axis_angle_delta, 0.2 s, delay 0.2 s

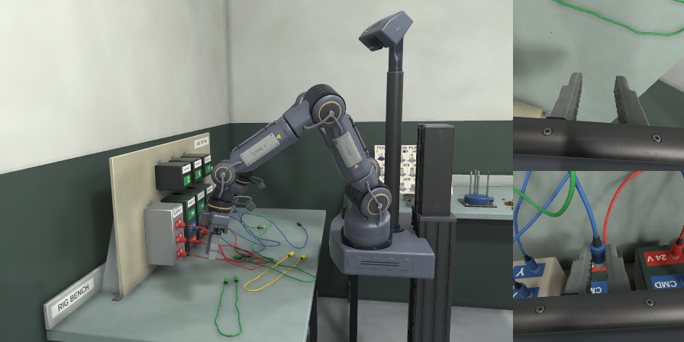R 580 -144 134, 35 -3 -94, 6 100 -1, 14. L 488 427 163, 20 9 -98, -42 91 0, 34. Base. Camera 137 1500 574, 20 -97 -16, -98 -20 -2

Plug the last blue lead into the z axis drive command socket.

right position: 3.4 0.6 -0.8; rotation: 0.06 -0.07 1.00 3.3; gripper: 0.0
left position: 0.0 0.0 0.0
base: 0.0 0.0 0.0
